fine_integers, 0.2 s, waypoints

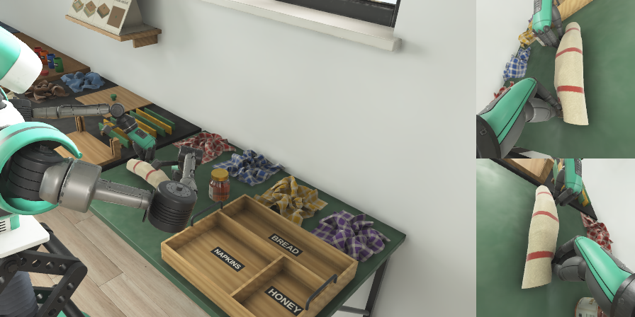R 536 -73 20, 1 -1 -100, 43 90 0, 0, tips 18 47 123, 22 59 126, 5 48 126, -13 47 122, -28 49 109. L 544 140 19, 0 0 -100, -43 90 -1, 0, tips 9 -43 125, 16 -52 126, 6 -45 63, -10 -43 56, -22 -42 51. Base. Camera -212 -1034 888, 62 58 -52, 70 -71 5
53571,-7342,2015,6924,30527,-72,0,1773,4705,12341,2182,5893,12575,489,4848,12633,-1260,4728,12181,-2800,4907,10907,54418,13989,1887,-6898,30635,-78,0,857,-4299,12479,1645,-5204,12578,612,-4502,6292,-1003,-4336,5558,-2187,-4175,5074,0,0,0

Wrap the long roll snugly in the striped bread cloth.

53536,-7641,1876,6912,30517,-121,0,1573,4105,12241,2082,5893,12475,389,5748,12533,-1260,5728,12181,-2900,6007,11007,54378,14205,1850,-6901,30634,-60,0,1557,-3799,12479,1645,-5705,12578,612,-4402,6592,-1003,-4136,6158,-2087,-3975,5574,-1,2,-2
